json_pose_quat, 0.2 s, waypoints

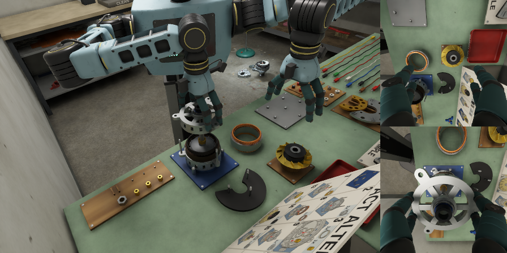R 385 2 199, 0 0 -100, 87 49 0, 101, tips 19 -59 132, 19 59 132, -19 59 132, -19 -59 132. L 423 241 220, 0 0 -100, 87 49 0, 110, tips 19 63 131, 19 -63 131, -19 -63 131, -19 63 132. Base. Camera 917 -51 611, -76 3 -65, 11 99 -9
{"right": {"position": [0.385, 0.002, 0.199], "rotation": [0.001, -0.503, -0.864, 0.000], "gripper": 0.101, "thumb": [0.019, -0.059, 0.132], "index": [0.019, 0.059, 0.132], "middle": [-0.019, 0.059, 0.132], "ring": [-0.019, -0.059, 0.132]}, "left": {"position": [0.423, 0.241, 0.220], "rotation": [0.000, 0.504, 0.864, 0.001], "gripper": 0.110, "thumb": [0.019, 0.063, 0.131], "index": [0.019, -0.063, 0.131], "middle": [-0.019, -0.063, 0.131], "ring": [-0.019, 0.063, 0.132]}, "base": [0.000, 0.000, 0.000]}

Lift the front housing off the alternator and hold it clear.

{"right": {"position": [0.386, 0.002, 0.203], "gripper": 0.087, "thumb": [0.019, -0.029, 0.134], "index": [0.019, 0.013, 0.131], "middle": [-0.019, 0.012, 0.131], "ring": [-0.019, -0.012, 0.131]}, "left": {"position": [0.423, 0.241, 0.221], "thumb": [0.019, 0.064, 0.131], "index": [0.019, -0.064, 0.131], "middle": [-0.019, -0.064, 0.131]}}
